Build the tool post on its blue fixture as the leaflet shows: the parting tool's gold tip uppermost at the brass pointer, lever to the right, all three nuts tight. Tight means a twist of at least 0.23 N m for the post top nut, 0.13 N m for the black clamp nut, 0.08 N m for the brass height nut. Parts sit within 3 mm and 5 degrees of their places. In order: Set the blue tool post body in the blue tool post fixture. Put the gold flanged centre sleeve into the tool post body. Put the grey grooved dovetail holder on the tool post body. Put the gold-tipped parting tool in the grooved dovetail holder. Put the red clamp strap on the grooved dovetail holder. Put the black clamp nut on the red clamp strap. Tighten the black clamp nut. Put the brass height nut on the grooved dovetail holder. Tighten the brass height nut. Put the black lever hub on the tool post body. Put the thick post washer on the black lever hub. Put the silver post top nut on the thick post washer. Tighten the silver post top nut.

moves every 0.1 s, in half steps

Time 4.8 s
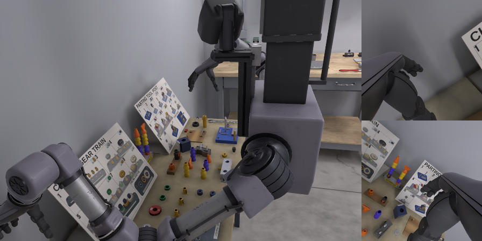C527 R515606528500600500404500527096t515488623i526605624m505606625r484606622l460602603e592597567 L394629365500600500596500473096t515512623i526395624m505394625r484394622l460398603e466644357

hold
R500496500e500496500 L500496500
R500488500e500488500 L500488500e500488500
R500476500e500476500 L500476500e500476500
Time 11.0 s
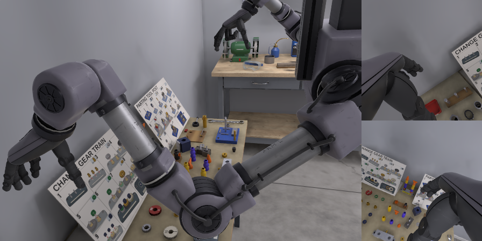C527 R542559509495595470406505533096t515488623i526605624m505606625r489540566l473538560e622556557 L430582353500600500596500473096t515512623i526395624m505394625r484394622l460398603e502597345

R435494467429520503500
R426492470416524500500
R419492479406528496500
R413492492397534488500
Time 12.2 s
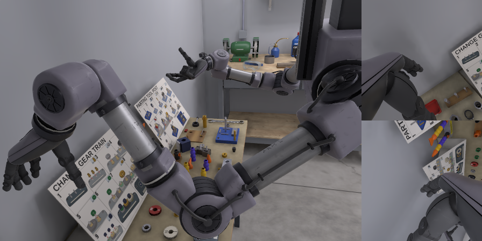C527 R486575529427444462452583471096t515488623i526605624m505606625r489540566l473538560e607614537 L430582353500600500596500473096t515512623i526395624m505394625r484394622l460398603e502597345

R475722581410576475500
R497698560428580485500
R510646548438578498500
R518594548441574510500
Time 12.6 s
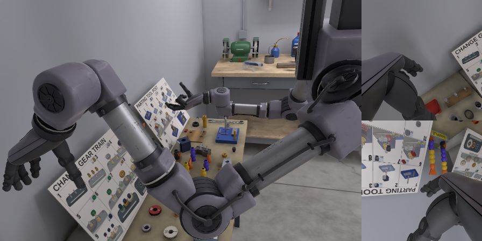C527 R482621549423456546437562453096t515488623i526605624m505606625r489540566l473538560e609633514 L430582353500600500596500473096t515512623i526395624m505394625r484394622l460398603e502597345

R522560552432574523500
R529540555425572534500
R532534556418570543500
R532534548415568549500
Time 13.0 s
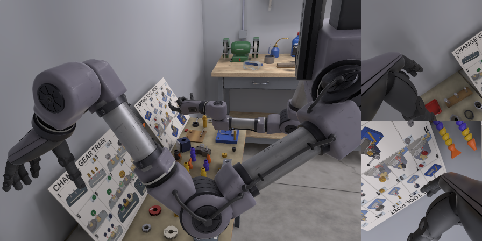C527 R489632562467483593407522471096t515488623i526605624m505606625r489540566l473538560e602640500 L430582353500600500596500473096t515512623i526395624m505394625r484394622l460398603e502597345

R530540533413566553500
R526544519414564555500
R519546505416560554500
R512548488417560553500
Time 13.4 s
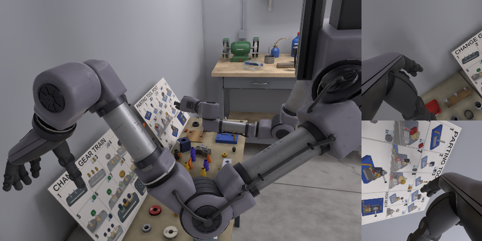C527 R496645567506540592404479515096t515488623i526605624m505606625r489540566l473538560e591641491 L430582353500600500596500473096t515512623i526395624m505394625r484394622l460398603e502597345

R500548474420556549500
R490542461423550542500
R482534455427546538500
R476526449434540533500
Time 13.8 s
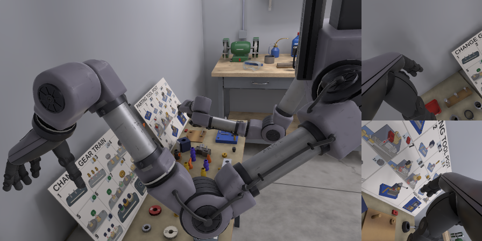C527 R495656558513585551427473563096t515488623i526605624m505606625r489540566l473538560e579639487 L430582353500600500596500473096t515512623i526395624m505394625r484394622l460398603e502597345

R473516448443532525500
R474510450450526521500
R474504457458520516500
R477502462467516511500
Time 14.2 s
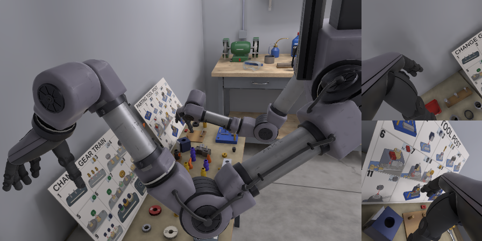C527 R489660546504599514445490583096t515488623i526605624m505606625r489540566l473538560e572636486 L430582353500600500596500473096t515512623i526395624m505394625r484394622l460398603e502597345

R483498473475512508500
R487498480481508507500
R495498489490504504500
R499500494496502500500
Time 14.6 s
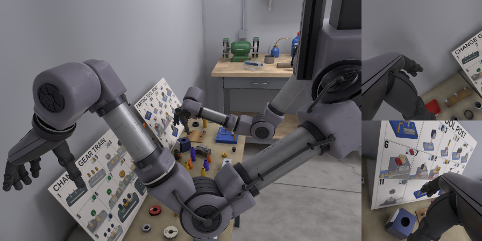C527 R487660541500600501451499587096t515488623i526605624m505606625r489540566l473538560e570635486 L430582353500600500596500473096t515512623i526395624m505394625r484394622l460398603e502597345

R499500498
hold
hold
R500512500t500501500i500499500m500499500
